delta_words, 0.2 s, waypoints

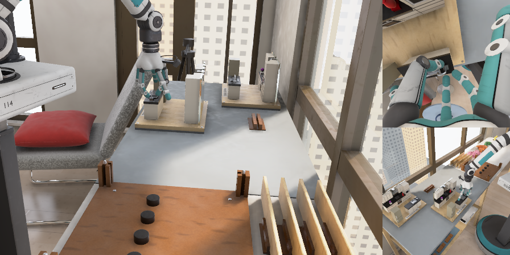R -129 405 1337, 2 100 0, -96 2 -28, 26, tips 0 -21 146, 113 -37 129, 12 17 147, -12 17 146, -113 -37 129. Base. Camera 518, 1 37 93, 100 -4 0

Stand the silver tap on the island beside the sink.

R right 2 up 31 away 2 cw 5 open 2t500498500i500500500m501502500r499502500l500501500 B500500500
